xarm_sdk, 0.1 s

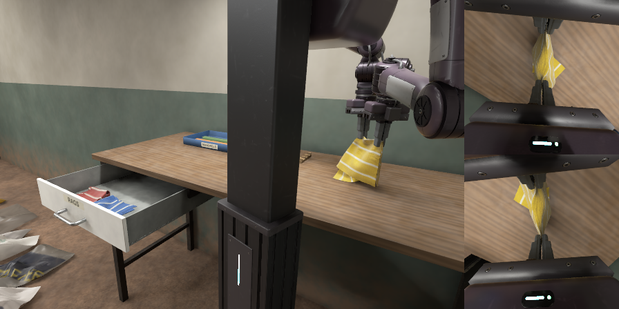R 346 -60 1006, 4 6 -100, 77 -64 -1, 3. L 411 22 1004, -5 -6 -100, -77 64 0, 3. Base. Camera -515 -378 1202, 62 73 -28, 76 -65 0
right.set_servo_cartesian([345.6, -60.3, 1005.7, -179.5, -4.1, 50.5])
right.set_gripper_position(20)
left.set_servo_cartesian([411.3, 22.0, 1004.4, -179.9, -4.2, -129.7])
left.set_gripper_position(22)
base.move(0.0, 0.0, 0.0)

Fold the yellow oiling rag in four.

right.set_servo_cartesian([345.4, -60.9, 1005.1, -180.0, -4.3, 50.5])
right.set_gripper_position(136)
left.set_servo_cartesian([411.2, 21.9, 1004.2, -179.9, -4.2, -129.8])
left.set_gripper_position(0)
